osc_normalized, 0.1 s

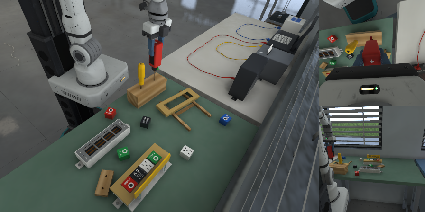R 400 46 225, -1 0 -100, 30 95 0, 42. Camera 690 -591 631, -25 64 -72, 90 43 7

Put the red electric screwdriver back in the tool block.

[-0.003, 0.002, -0.054, 0.000, 0.000, 0.000, 0.42]
